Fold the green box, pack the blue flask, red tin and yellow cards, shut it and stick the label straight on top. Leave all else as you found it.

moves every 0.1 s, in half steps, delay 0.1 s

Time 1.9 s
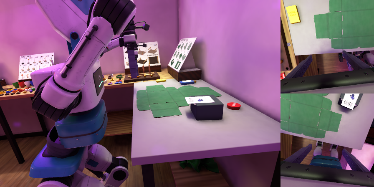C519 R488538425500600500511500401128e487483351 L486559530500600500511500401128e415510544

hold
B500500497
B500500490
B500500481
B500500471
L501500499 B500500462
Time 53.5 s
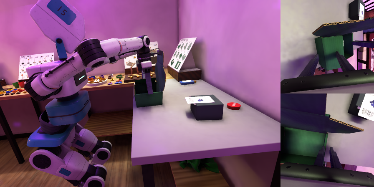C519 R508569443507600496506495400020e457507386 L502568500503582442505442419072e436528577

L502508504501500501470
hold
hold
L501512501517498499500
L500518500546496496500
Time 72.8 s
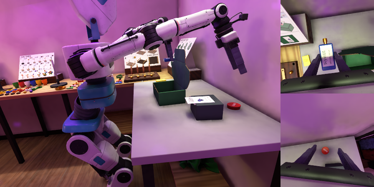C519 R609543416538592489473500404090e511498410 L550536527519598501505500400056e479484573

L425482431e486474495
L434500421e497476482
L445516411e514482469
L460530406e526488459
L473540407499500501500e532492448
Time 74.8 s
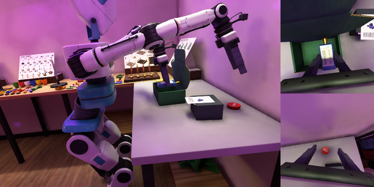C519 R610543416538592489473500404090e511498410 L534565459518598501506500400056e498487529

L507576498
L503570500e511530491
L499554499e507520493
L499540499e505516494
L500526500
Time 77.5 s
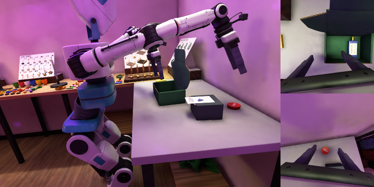C519 R610543416538592489473500404090e511498410 L526561500516599502525498403117e484483566

R500532503 L477492605497458503500e438512570
R501558501 L477490605498460506500e436516566
R503574500 L478490603498460506500e436524561
R501572501 L480490605499458504500e434524554
R500572503 L481490606499458504500e434526548
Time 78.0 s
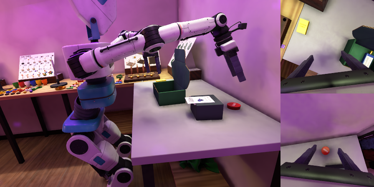C519 R610556416538592489473500404090e512502401 L519559531512599504564495423117e462489589

R501570501 L482488605497458503500e436530542
R501572501 L487486606497458503500e441532536
R501572501 L491486607498460506500e448528529
R501572501 L501488608498460506500
R501570501 L512492604499458504500
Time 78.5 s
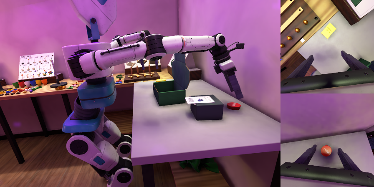C519 R610574417538592489473500404090e513509399 L515555557507600503587495450117e449496598

R501554501 L537506588499458504500
R500536500 L562524566497460503500
R500522500 L577546533499460501500
R500514500500500500460 L581566505500458503500e573488469
R500506500500500500460 L570582490499458501500e570496469
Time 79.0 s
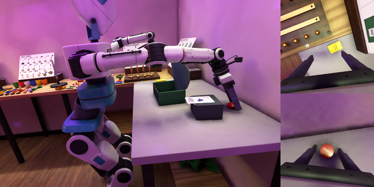C519 R610587417538592489473500404090e514516399 L526560578502600501599498487117e453498597

R500504500500500500460 L556584488499462501500
R500500500 L531554492499478499500
hold
R500498500500500500460 L503500497500500497500
R500498500500500500490
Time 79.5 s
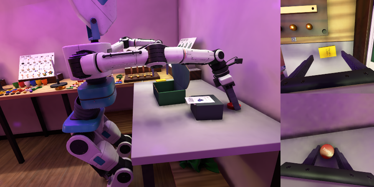C519 R610588417539592489473500404056e514516400 L538575576500600500599500513117e465499592

R500500500500500500490
R500500500500500500490
hold
hold
hold
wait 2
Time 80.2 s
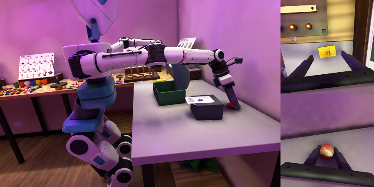C519 R610588417538592489473500404056e514516400 L538575576500600500599500513117e465499592

R497498500
hold
hold
hold
R500488500
R497470500
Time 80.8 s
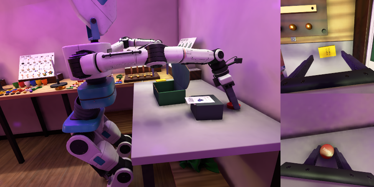C519 R610588417539592489473500404056e514516399 L538575576500600500599500513117e465499592

R487438502
R475412502
R459404501501496501500 L500500500
R446410503501494501500
R439416505500492503500
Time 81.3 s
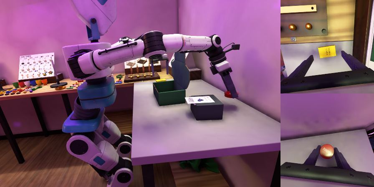C519 R605570418539591490474500403056e511504391 L538575576500600500599500513117e465499592

R434418506500492503500
R428422506500492503500
R424428508499492501500e462450456
R420432509499490501500e461454460
R417436512500490503500e459462461
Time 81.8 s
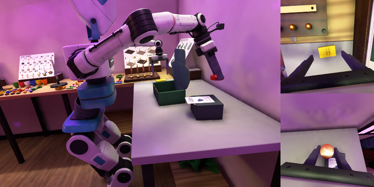C519 R586548419540591493482500402056e502489376 L538575576500600500599500513117e465499592

R415442515500492503500e463468467
R412448518500492503500e464470471
R410458527500490503500
R407468538500490503500
R412484551500492503500
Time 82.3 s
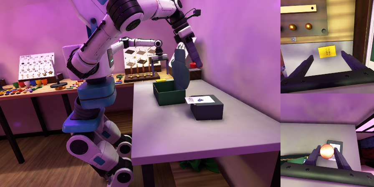C519 R563533424540591496490500400056e491480367 L538575576500600500599500513117e465499592

R419500562500492503500
R432520574500490503500
R447534581500490500500e515484543
R463546587501490501500e525488554
R476552588501490501500e531496562
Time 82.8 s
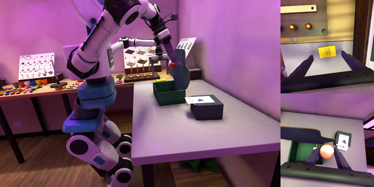C519 R543535442540592499499500400056e491476371 L538575576500600500599500513117e465499592

R488558586501490501500
R497562585500492500500
R502562585501494499500
R507564583
R512570574
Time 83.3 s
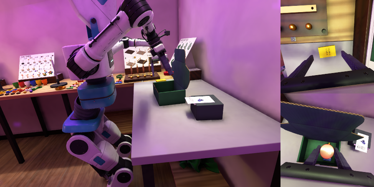C519 R540551465540592502506499400056e501477391 L538575576500600500599500513117e465499592

R513570564
R509544538
hold
R500498500
hold
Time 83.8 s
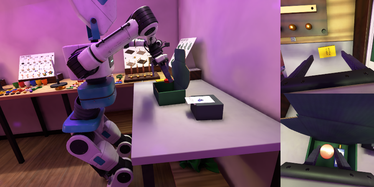C519 R542564479540592502506500400056e506484405 L538575576500600500599500513117e465499592

R503506500
R508536499e506512505
R516566500e513528512
R518576500e515534513
R516570500
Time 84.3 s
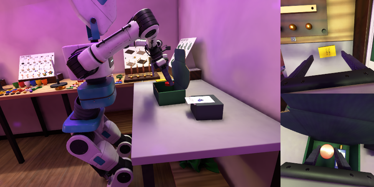C519 R544572479540592503507500400056e508487406 L538575576500600500599500513117e465499592

R508556499500500500500
R501542499
R500528500
R500518500500500500510
R500510500500500500509
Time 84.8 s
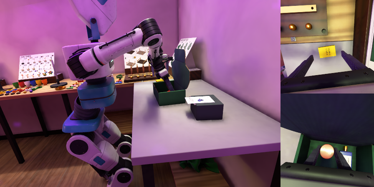C519 R546586479540592503506500400056e510494409 L538575576500600500599500513117e465499592

hold
hold
hold
hold
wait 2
R500478500
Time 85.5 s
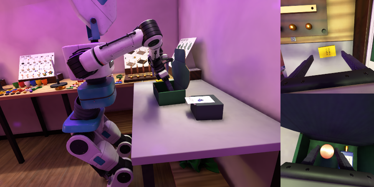C519 R546587479540592503506500400065e510495409 L538575576500600500599500513117e465499592

R499454499
R493432499
R489416498
R489408488
R493408472500504503475
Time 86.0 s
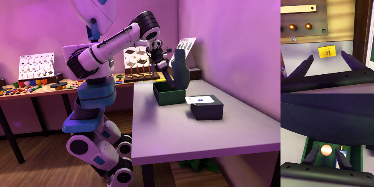C519 R544570478540592503507500400065e508488406 L538575576500600500599500513117e465499592

R493418451506518508500
R491432431514534515500e477474432
R491448417521552524500e477486421
R492458410525564530500e476500415 L500506500
R494468404525570532500e475510411 L501536501500498500500
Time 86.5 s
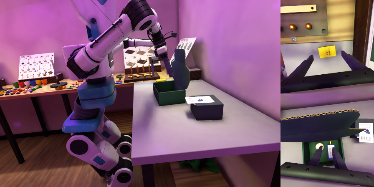C519 R542551461528596504475512404040e502480389 L538576576500600500599500513117e465499592

R495476403526570534500e470516410 L502564504e507534504
R497480401528570532500 L500560503e506534505
R498482400526570531500 L501538501
R502486398525568532500 L501520499
R505490398525568532500 L500514500500500500460
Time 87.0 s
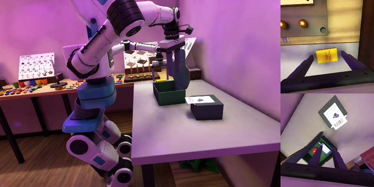C519 R540544434506598519418516445040e492485364 L538588576500600500599500514117e466505592

R508490400526568531500 L500508500500500500460
R510490407523564528500 L500502500500500500460
R506494442514540518500e473514471 L500500500500500500460
L500500500500500500460
L499500501500500500490
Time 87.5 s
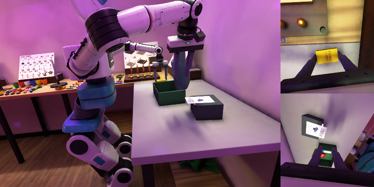C519 R542542412498592538400500494040e481494348 L538589576500600500599500514084e467506592

L499500501500500500490
L500500500500500500490
R500500500500500500500
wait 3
L500486500
L500470497
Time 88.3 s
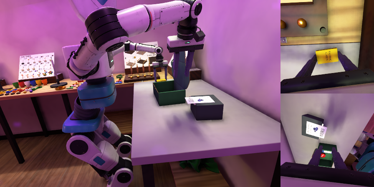C519 R542542413498593538400500494040e481493348 L538589576500600500599500514084e466506592

L499442486
L498420472501504501500
L494422449501524501500
L493436430500546500500e509468487
L491452417500556500500
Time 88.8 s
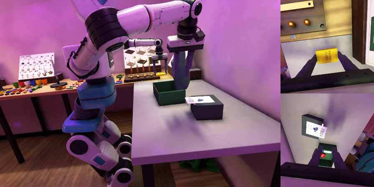C519 R542542413498593538400500494040e481493348 L537572568500600500600500502084e466501591

L489462410499558501500
L490472406499558501500
L490476403500556500500
L490482403500556500500e531480468
L490484403499558501500e533478463
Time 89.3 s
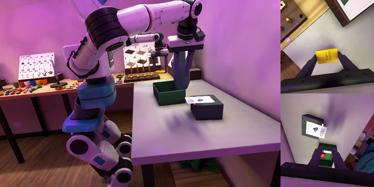C519 R542542413498593537400500494040e481493348 L535563542500600501586500449084e472495586

L490488403499556501500e536482460
L490490403500556500500
L488492402499558499500
L488494402497558500500
L490496403499556501500e539490444
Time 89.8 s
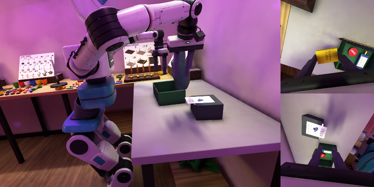C519 R542542413498593537400500494040e481493348 L532560515500600500546500411084e482491574

L491498401500554500500
L491502401499544499500
L490510403499532499500
L492524410499516499500
L492534421e526506440
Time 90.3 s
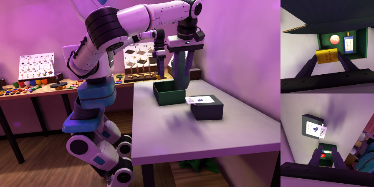C519 R542542413498593537400500494040e481493348 L529562486500600500507500400084e495490553

L494524455499500501500
L499506486
L500500500
hold
hold
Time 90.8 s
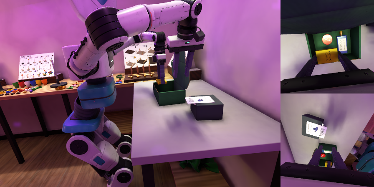C519 R542542413498593538400500494040e481493348 L528565480500600500507500400084e497491548

hold
L494536500
L490570499
L494580500
L499570499e510526498
L500556500
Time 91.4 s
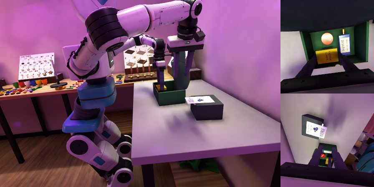C519 R542542413498593538400500494040e481493348 L527577480499600500507500400084e499496548

L500540500
L500528500
L500518500500500500510
L500510500500500500508
hold
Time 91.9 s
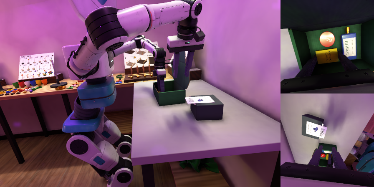C519 R542542413498593538400500494040e481493348 L527588480499600500507500400084e500501548

hold
hold
hold
hold
hold
L500478500
